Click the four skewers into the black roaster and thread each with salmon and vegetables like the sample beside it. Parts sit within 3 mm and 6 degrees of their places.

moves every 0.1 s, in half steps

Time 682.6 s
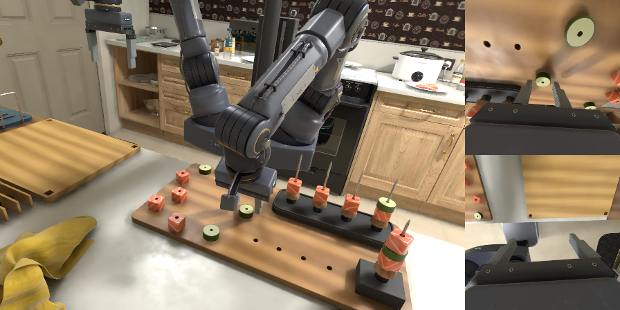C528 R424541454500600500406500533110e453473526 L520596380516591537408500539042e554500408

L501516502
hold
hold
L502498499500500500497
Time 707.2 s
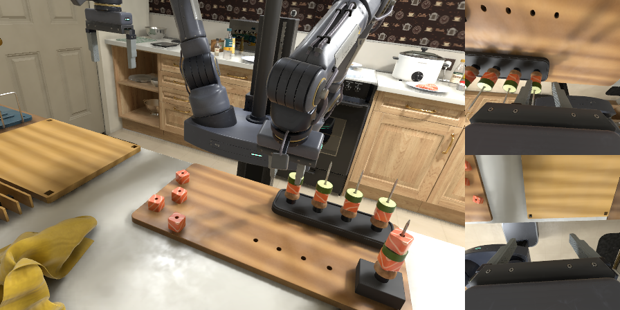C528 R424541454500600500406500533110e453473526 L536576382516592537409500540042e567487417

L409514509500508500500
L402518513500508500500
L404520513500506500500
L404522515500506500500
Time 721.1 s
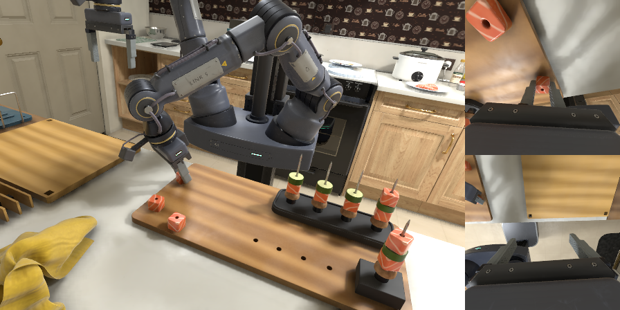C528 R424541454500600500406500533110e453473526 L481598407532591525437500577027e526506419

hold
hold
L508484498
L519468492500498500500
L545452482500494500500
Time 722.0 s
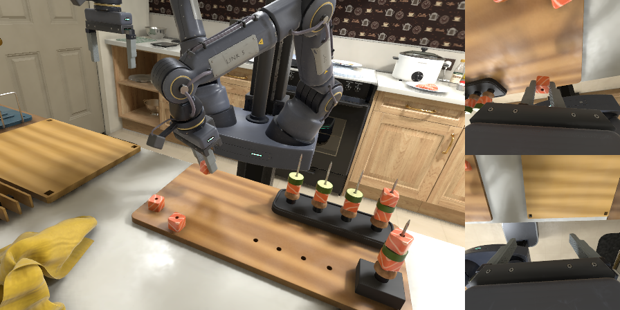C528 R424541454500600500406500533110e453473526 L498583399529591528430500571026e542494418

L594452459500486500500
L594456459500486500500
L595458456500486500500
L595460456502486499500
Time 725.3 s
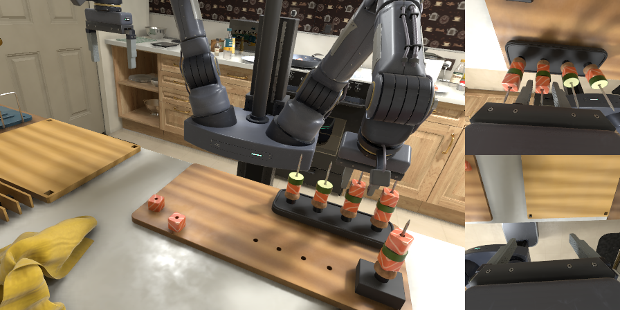C528 R424541454500600500406500533110e452473526 L575576377516591538408500539039e584484421

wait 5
L499498502
hold
hold
hold
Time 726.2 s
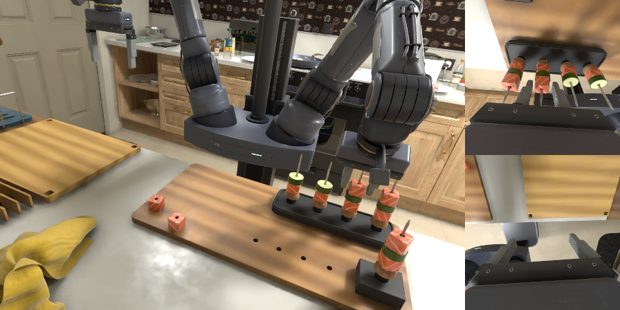C528 R424541454500600500406500533110e453473526 L574576377516591538408500539039e584484421

L498486492498498501500
L493470483498494501500
L486452473500486500500
L479442465500478500500
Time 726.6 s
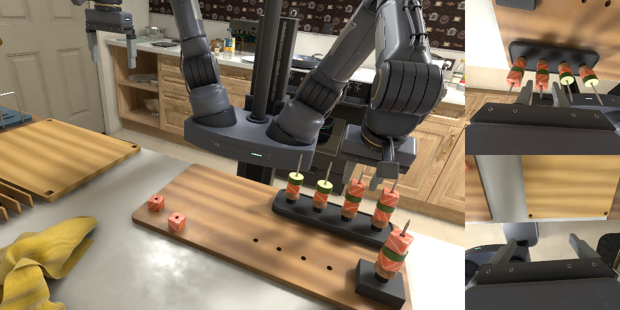C528 R424541454500600500406500533110e453473526 L573570374514591538406500534039e583484421

L465454467500472500500
L449474478500470500500
L431494487500468500500
L416506492500464500500
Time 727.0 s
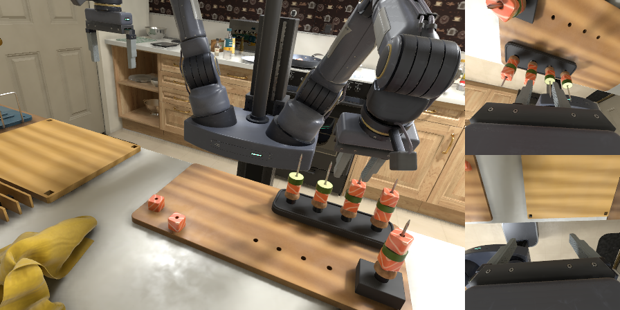C528 R424541454500600500406500533110e453473526 L562564368505591540401500512039e579487417

L408516494501462502500
L405522496501462502500
L403526498500464500500
L400528501500464500500
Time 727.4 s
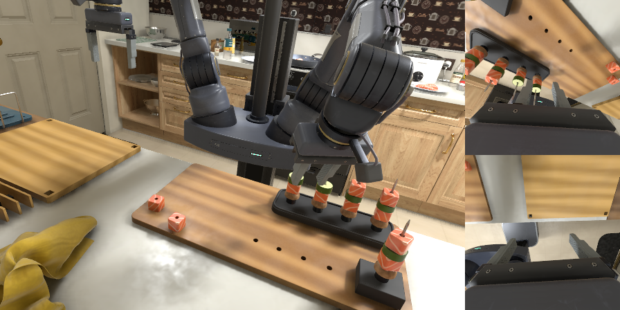C528 R424541454500600500406500533110e453473526 L541568366494591541401500485039e571491413

L398530502498462501500
L398532500498460501500
L400534501499462502500
L404534502499464502500
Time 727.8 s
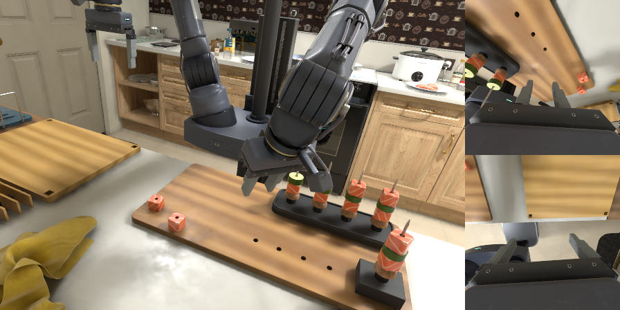C528 R424541454500600500406500533110e453473526 L518576366483591537410500457039e562494411

L406532501500464500500
L408532501500462500500
L416530500498462501500
L424528498499462502500
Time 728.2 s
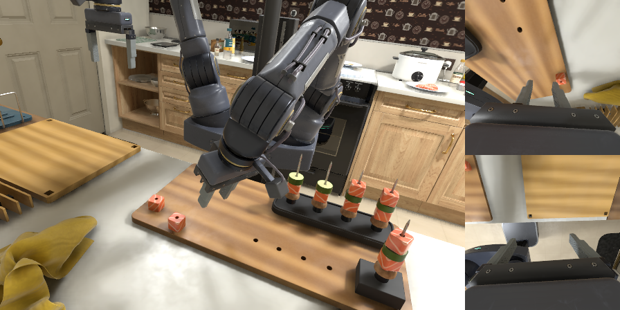C528 R424541454500600500406500533110e453473526 L498583366473591531425500434039e552498410

L430528498499464502500
L439526500500464500500
L452522500500466500500
L468518499498470501500
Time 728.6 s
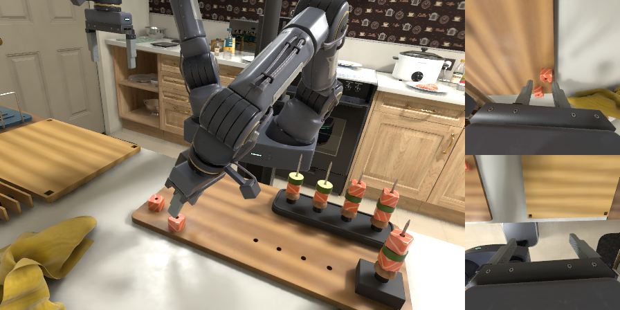C528 R424541454500600500406500533110e453473527 L485589366466591523445500416039e545501410

L485512498499478502500
L496504499501486502500
L500500500500494500500
hold
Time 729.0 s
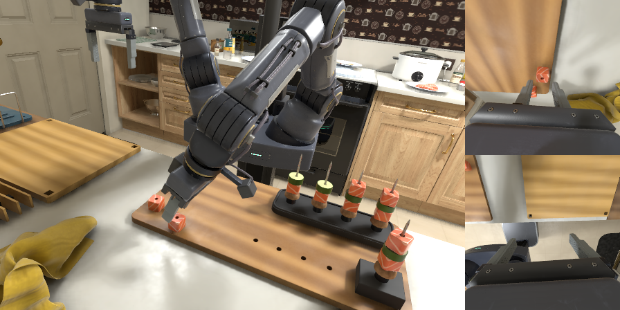C528 R424541454500600500406500533110e453473527 L482591365463591518456500410039e544500411

hold
hold
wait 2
L504498501
hold
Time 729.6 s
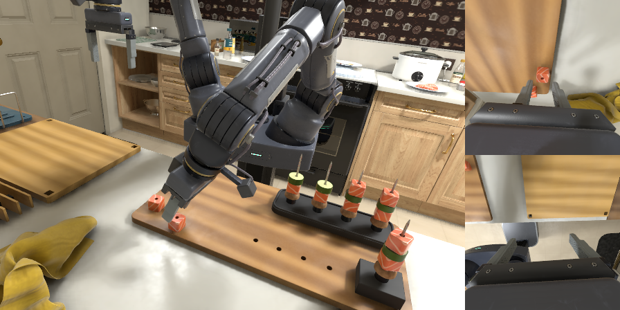C528 R424541454500600500406500533110e453473526 L482591365463591518456500410039e544500411

hold
hold
L501516502
L501530502500498500497
L502532501
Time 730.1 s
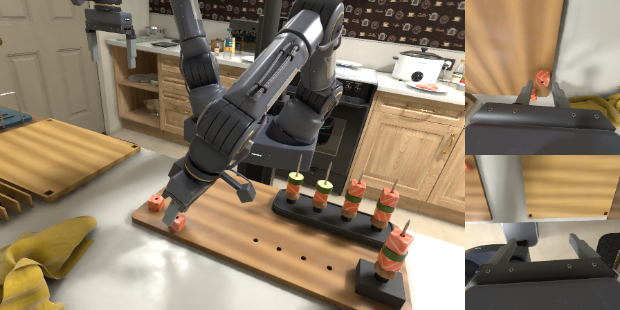C528 R424541454500600500406500533110e453473526 L482594365463591518456500410039e544502410

L502524501
L502514501500500500497
hold
L502498501498500501497
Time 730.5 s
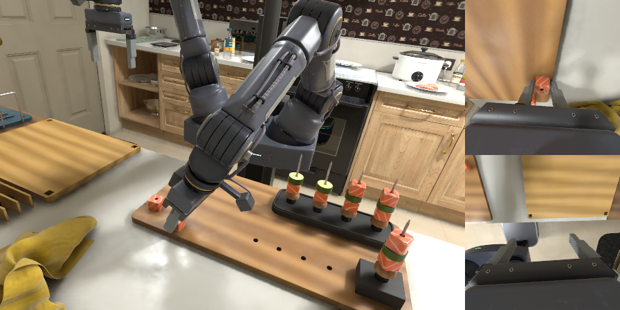C528 R424541454500600500406500533110e453473526 L482598365464591518456500410033e543504409

hold
L502498501500500500497
hold
L501498502500500500497
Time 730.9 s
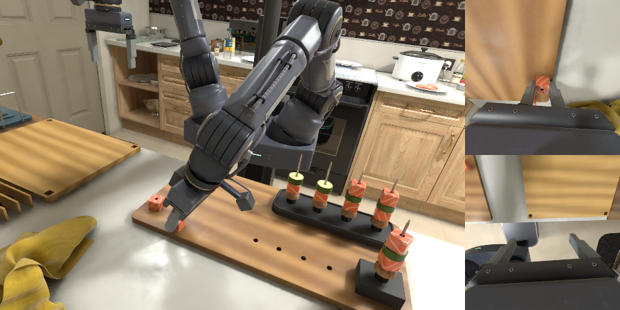C528 R424541454500600500406500533110e453473527 L483598365463591518456500410028e543503409

L501498502
hold
hold
hold
L510490499500506500500
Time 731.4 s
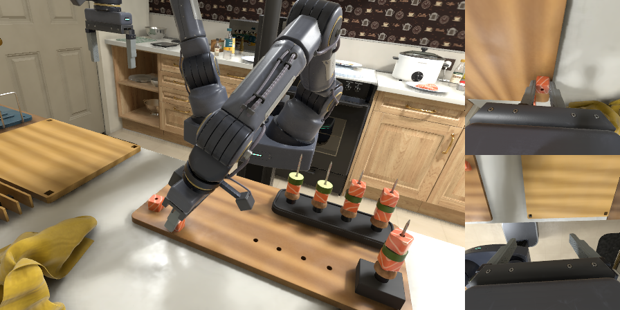C528 R424541454500600500406500533110e453473526 L482598365464591518456500410027e543503409

L520480498500514500500
L535468500501524502500
L551458503501532502500
L565452507500536500500
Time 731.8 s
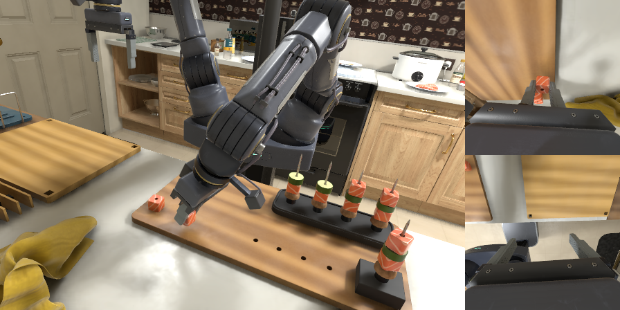C528 R424541454500600500406500533110e453473526 L489592365466591523442500419027e548501409

L572450511500538500500
L574452517500538500500
L581452519500540500500
L582456523500538500500
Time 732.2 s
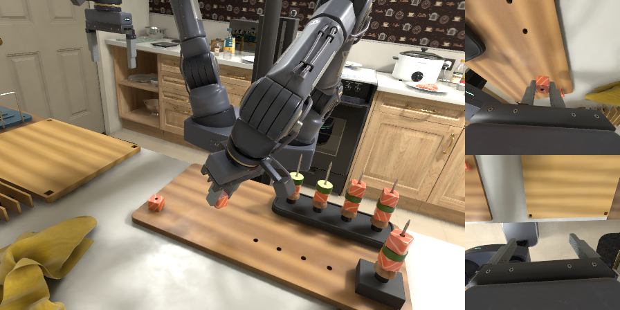C528 R424541454500600500406500533110e453473526 L505581368474591532421499438027e557495411

L587454524502538499500
L585454526501538498500
L587454526499540498500
L588454528500540500500
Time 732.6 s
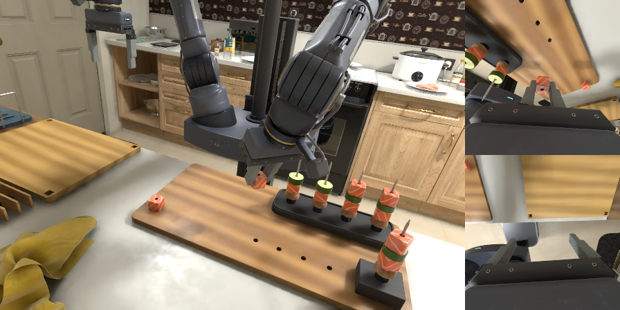C528 R424541454500600500406500533110e453473526 L524572373485591537407500464027e567488416

L586456528500538500500
L583460527502538499500
L581464526502540499500
L578468522500540500500
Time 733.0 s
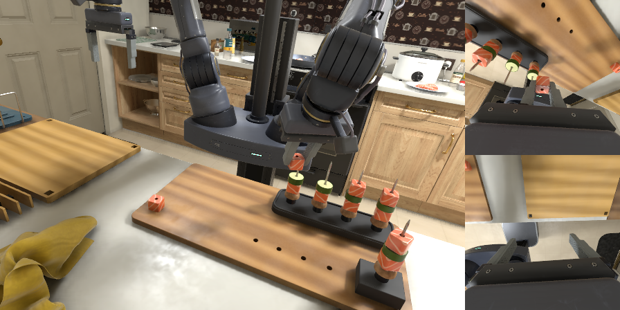C528 R424541454500600500406500533110e453473526 L542563379496591541400499492027e575483422

L571474520499538498500
L564478518499538498500
L557484516500538500500
L546494513500536500500
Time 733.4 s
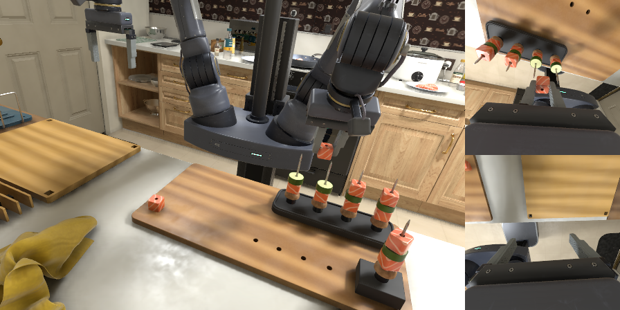C528 R424541454500600500406500533110e452473526 L556558383508591540402499521027e581479427

L532502509499532498500
L518506505499524498500
L509506501500514500500
hold
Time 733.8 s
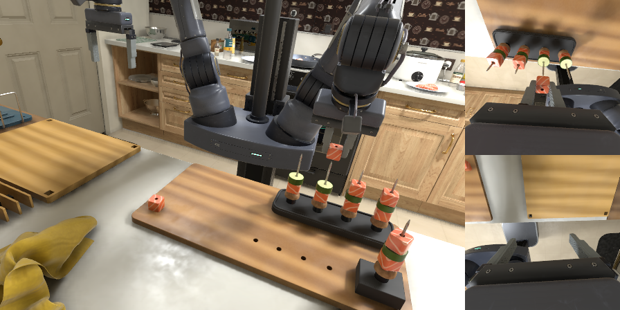C528 R424541454500600500406500533110e453473526 L560559383515592537408500538027e582479428

hold
hold
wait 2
L499500502
hold
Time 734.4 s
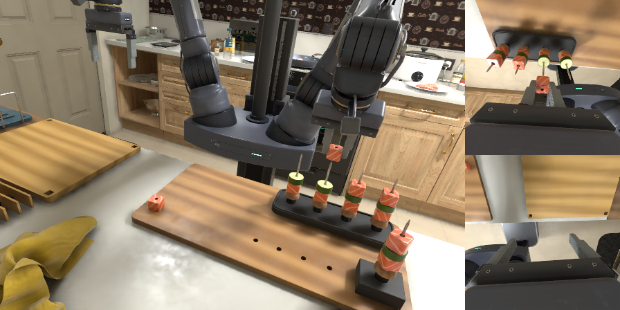C528 R424541454500600500406500533110e453473526 L560560383515591537408500539027e582479428

hold
hold
L501508502
L501518502
L501528502
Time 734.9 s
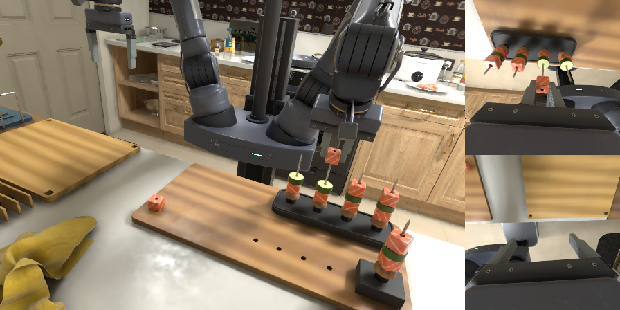C528 R424541454500600500406500533110e453473526 L560563384515591537408500539027e582479428

L500536500
L502550501
L502556501
L501544502
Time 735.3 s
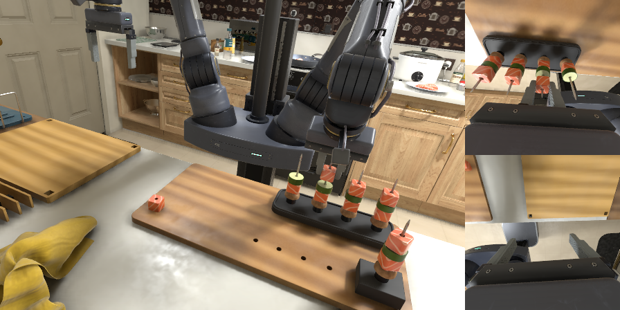C528 R424541454500600500406500533110e453473526 L560573383516591538408500539027e581482424

L501528502500500500513
hold
L501502502
hold
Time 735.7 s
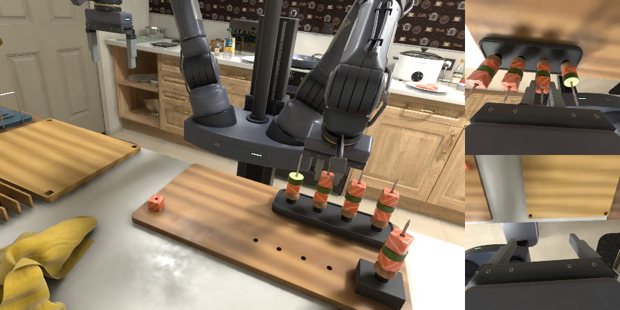C528 R424541454500600500406500533110e453473526 L560576383516591538408500539030e580483422

hold
hold
hold
hold
L497486490500504500500
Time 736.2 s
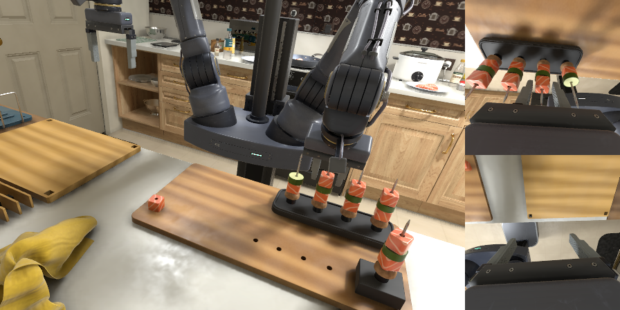C528 R424541454500600500406500533110e453473526 L560576383516591538408500539040e580483423

L491472478500510500500
L486464469500518500500
L479464467500526500500
L457478475499532498500
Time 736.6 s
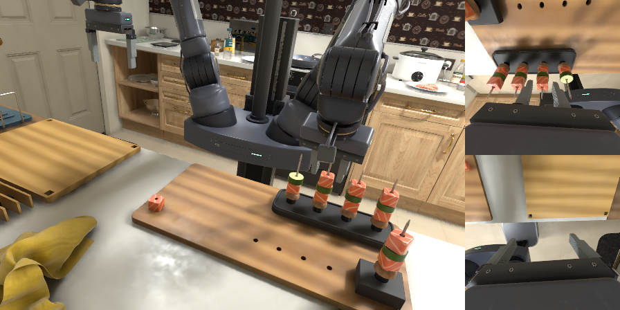C528 R424541454500600500406500533110e453473526 L556569376521591535415500553040e577484420

L435494486500536500500
L417506494500538500500
L408514499500538500500
L401520503498540501500
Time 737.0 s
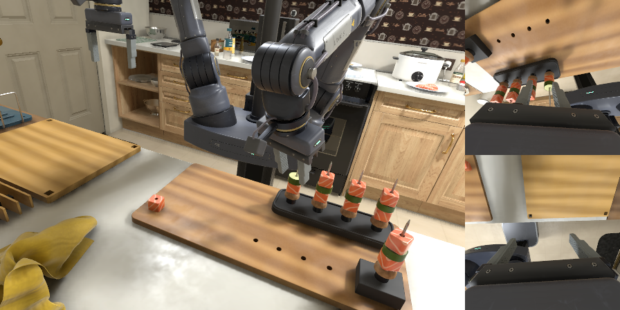C528 R424541454500600500406500533110e453473526 L537571375531591527434500575040e566488416

L400522508498540501500
L396524509500540500500
L396526509500538500500
L396528509499536502500
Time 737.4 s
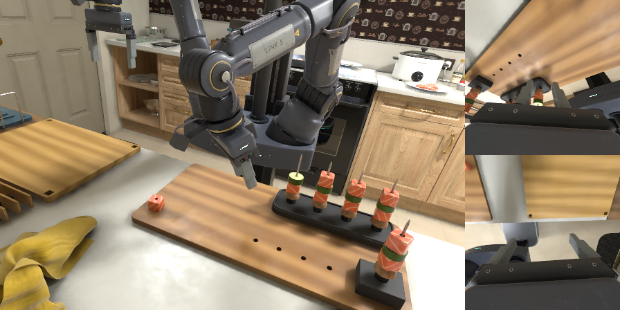C528 R424541454500600500406500533110e453473526 L514576376538591517459500591040e550494414

L398528508498536501500
L398530508500538500500
L402528509500540500500
L408528507501540502500
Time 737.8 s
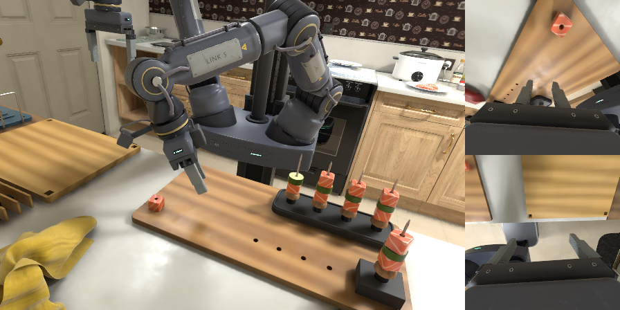C528 R424541454500600500406500533110e453473526 L492583378541591505487500599040e533505414

L412526508499538502500
L424526504498538501500
L432524504500538500500
L447522504501536502500
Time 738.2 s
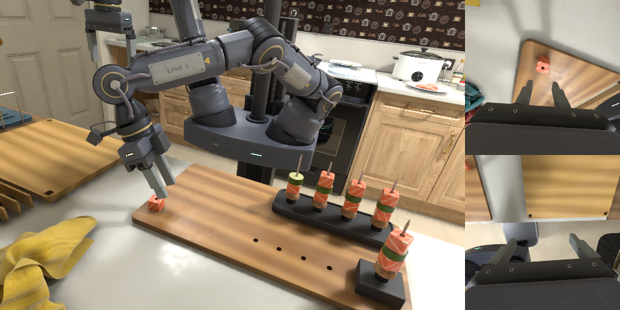C528 R424541454500600500406500533110e453473527 L475588378541591494515499599040e519516418

L463518501499532502500
L479512500498524501500
L494506500500516500500
hold
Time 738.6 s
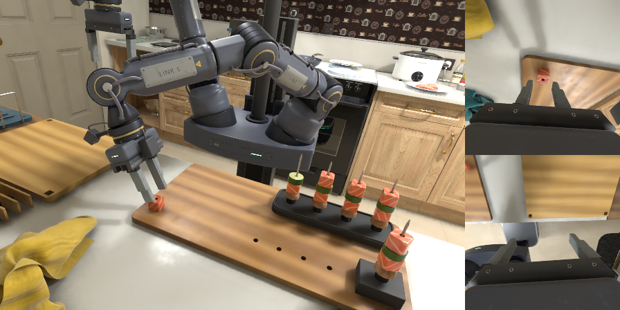C528 R424541454500600500406500533110e453473527 L471591378539591487531500595040e516519420

hold
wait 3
L504498501
hold
hold
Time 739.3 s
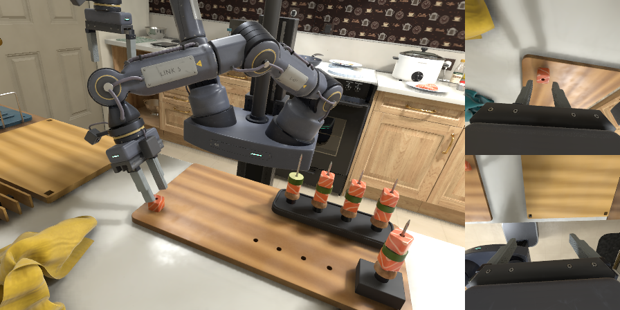C528 R424541454500600500406500533110e452473526 L471591378539591487531500595040e516518420

hold
L504514501
L505530503498498501497
L505532503
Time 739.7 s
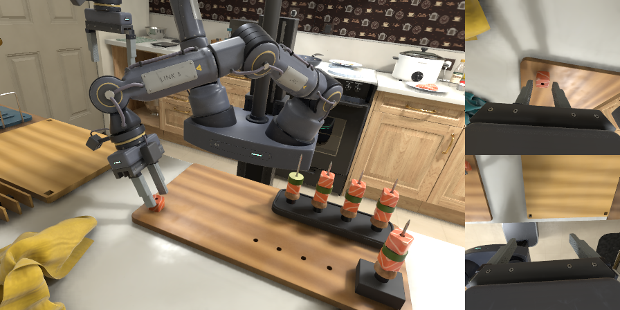C528 R424541454500600500406500533110e452473526 L471595378539591487530500595040e516519420

L502524501
L502512499501500502497
hold
L502498501500500500497
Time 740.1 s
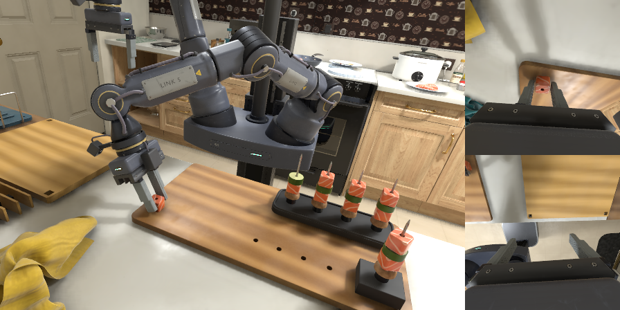C528 R424541454500600500406500533110e453473526 L471598378539591487530500595030e516521419

hold
L502498501500500500497
hold
L502498501500500500497
hold
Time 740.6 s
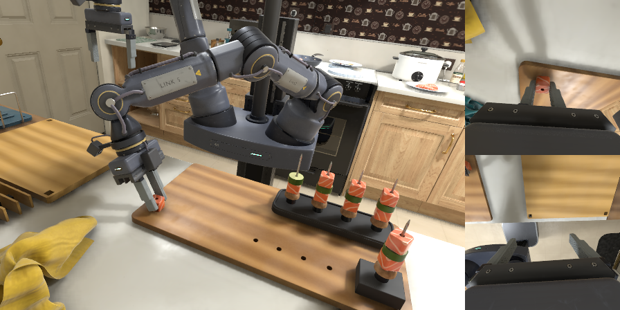C528 R424541454500600500406500533110e453473526 L471598378539591487530500595027e516521419

hold
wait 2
L505490503500494500500
L509480503500488500500
L520468504501478502500
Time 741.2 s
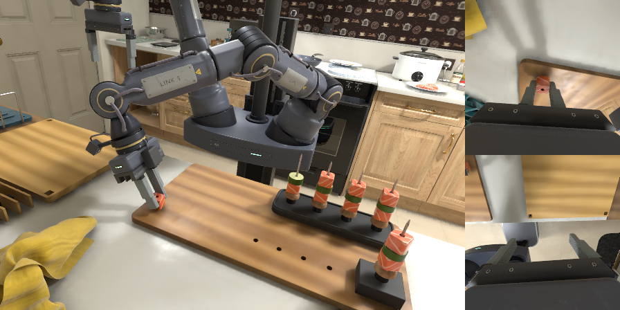C528 R424541454500600500406500533110e453473526 L472596379540591489526500596027e516520419

L535458506500468500500
L551454510500464500500
L562452512500464500500
L572450511500462500500e560446486
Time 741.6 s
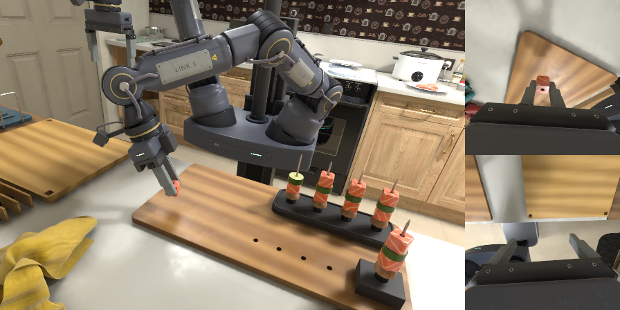C528 R424541454500600500406500533110e452473526 L482586380541591499501500600027e524511417

L577452512500462500500e565448487
L581452513500462500500
L586454514502464499500
L592454514502462499500
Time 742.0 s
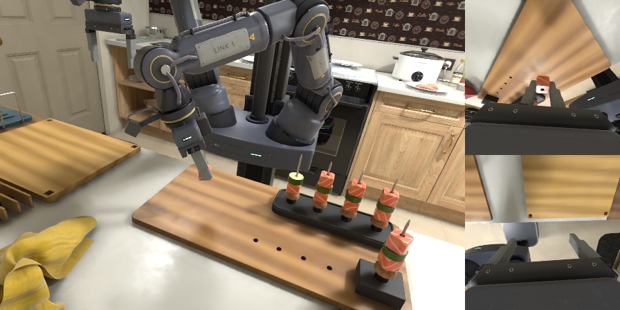C528 R424541454500600500406500533110e453473526 L499577383539591511473500596027e539498416

L594454513500462500500
L594454513500462500500
L592456514500462500500
L590460512502462499500
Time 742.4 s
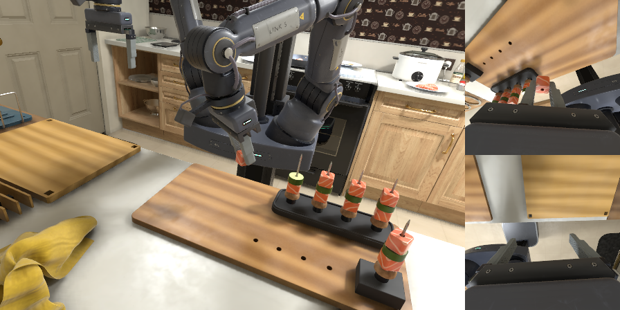C528 R424541454500600500406500533110e453473526 L518567385534592521447500585027e556487420

L585464512502464499500
L579468512500464500500
L577470512500462500500
L566478511500464500500
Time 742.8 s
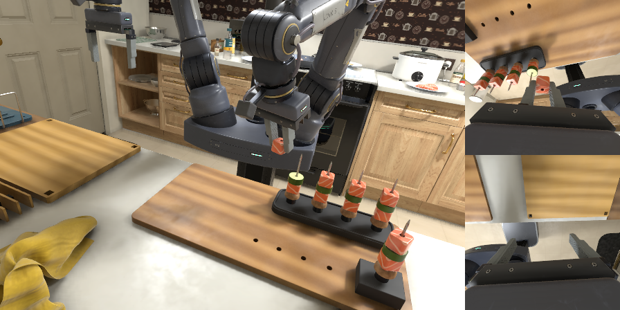C528 R424541454500600500406500533110e452473526 L536560388526592530425500566027e570481425

L557486508500464500500
L542494506502466499500
L531502505502470499500
L518506505500478500500
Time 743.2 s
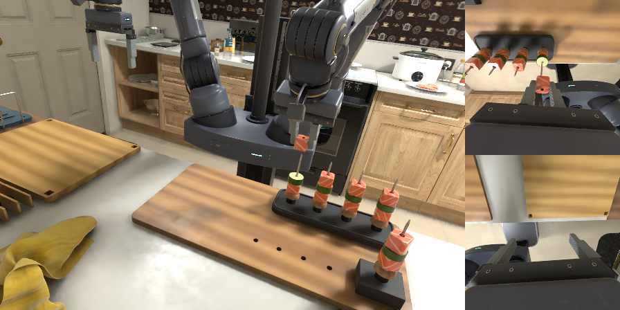C528 R424541454500600500406500533110e453473526 L546559389518591537411500545027e577479428

L507506504500486500500
hold
hold
hold
hold
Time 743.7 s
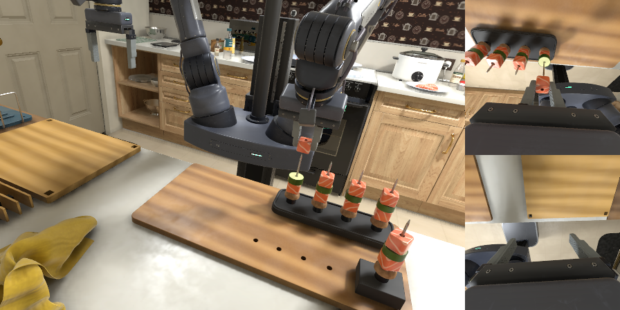C528 R424541454500600500406500533110e453473526 L546560389516591538408500539027e578479429

hold
L499500502
hold
hold
hold
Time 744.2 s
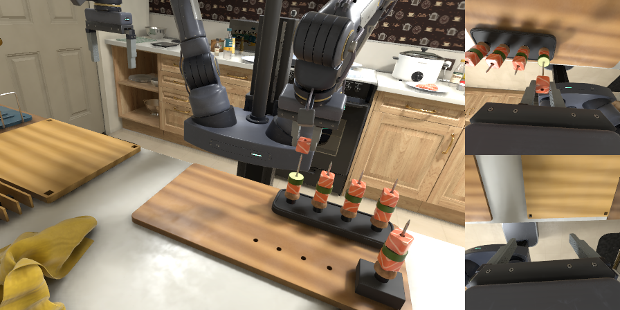C528 R424541454500600500406500533110e452473526 L546560390516591538408500539027e577479429

L501508502
L501518502498498499500
L502528501
L502536501500500500500
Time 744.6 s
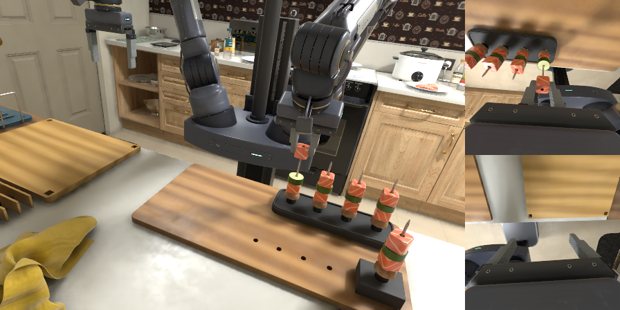C528 R424541454500600500406500533110e453473526 L546565390516592537408500539027e577479428

L502550501
L501556502
L501544502
L502526501498500501512
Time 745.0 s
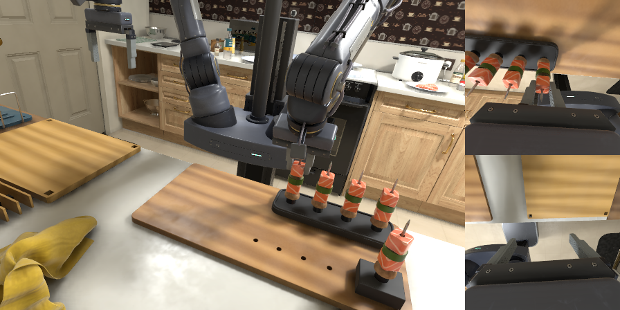C528 R424541454500600500406500533110e453473526 L546575390516591537408500539027e575482424

L502512501
L501504502500500500500
hold
hold
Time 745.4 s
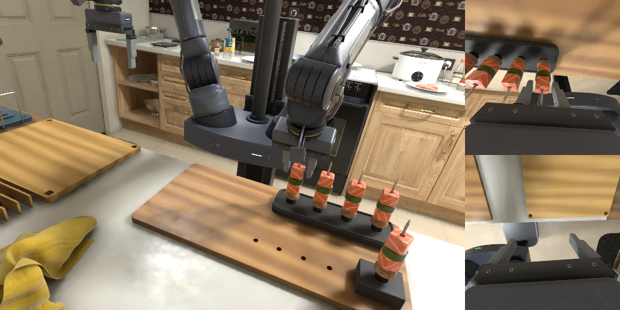C528 R424541454500600500406500533110e453473526 L546576390516591537408500539039e575482423

L502498501
hold
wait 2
L496486495
L493472483
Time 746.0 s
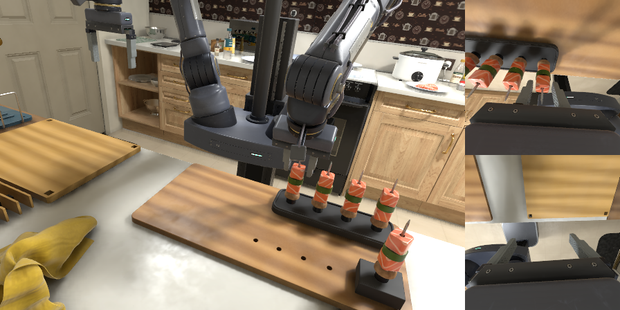C528 R424541454500600500406500533110e453473526 L545574388516591537408500539039e575482423

L487450471
L483432459500500500540
L481420451500500500540
L480418454500500500540
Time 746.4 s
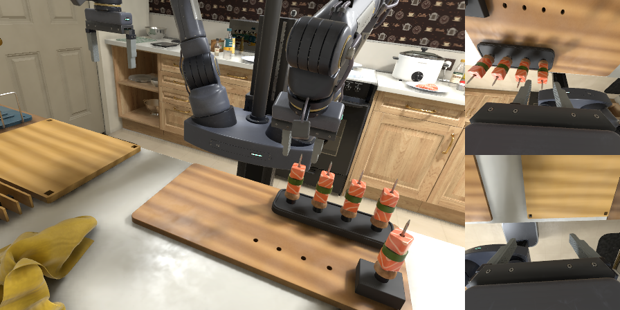C528 R424541454500600500406500533110e453473526 L542559379516591537408500539053e572483422

L481420460500500500540
L486428469500500500540
L492446480500500500536
L497466490
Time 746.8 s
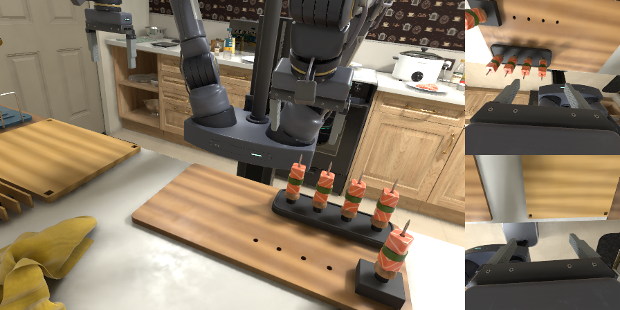C528 R424541454500600500406500533110e452473526 L539546373516591537408500539100e568485419

L499484498
hold
hold
hold
